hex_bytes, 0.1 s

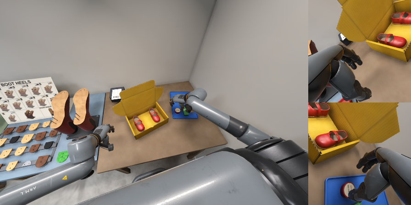R 168 612 446, 10 99 10, -78 2 63, 56, tips 17 10 124, 27 82 124, 6 83 125, -16 83 121. L -249 577 204, -1 100 0, 9 0 -100, 62, tips 17 -8 123, 27 -86 124, 6 -86 125, -16 -87 121. Base. Head -17 52. Camera 714, 0 78 62, 100 0 0

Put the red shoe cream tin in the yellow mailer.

7B17FD81B80E84398A6968008008008008008008008008008008008008008008008008008005B0800800800800800800800800800800800800800800800800800
